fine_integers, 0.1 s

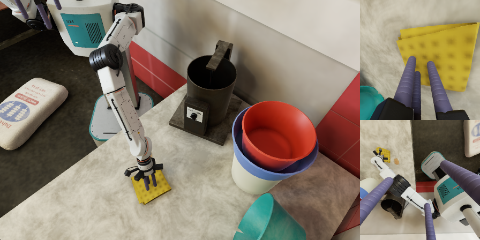R 433 7 725, 0 0 -100, 0 -100 0, 116. L 777 336 38, 37 11 -92, -77 -52 -37, 30. Camera 1235 489 1221, -58 -1 -81, -1 100 0
43300,726,72540,31404,23,-39,11600,77701,33611,3835,-24888,13601,-3984,3036

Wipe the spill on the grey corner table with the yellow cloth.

43323,739,72533,31408,23,-19,11600,74474,32395,3331,-25248,13667,-3499,3115
